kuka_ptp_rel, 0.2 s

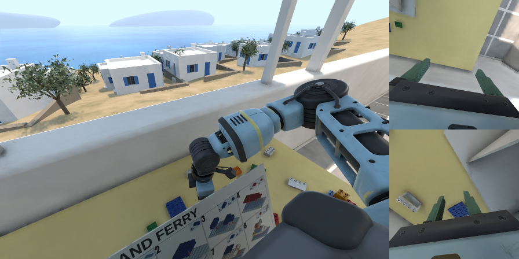R joints 128 45 -119 120 82 -67 7, 425 -209 73, 1 -1 -100, -93 37 -1, 45. L joints 144 61 -83 98 107 -116 42, 463 368 400, 1 0 -100, 0 100 0, 110. Torso joints 373. Base. Head -31 37. Camera 201 -45 569, 69 -41 -60, -51 -86 0

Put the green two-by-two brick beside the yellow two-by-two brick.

R: PTP_REL {A1 -1.95, A2 -8.84, A3 1.27, A4 -3.09, A5 0.35, A6 0.57, A7 -0.14}
L: PTP_REL {A1 -0.51, A2 0.22, A3 -0.22, A4 0.27, A5 -0.19, A6 0.44, A7 -0.09}
SET_torso({t1 3.3})
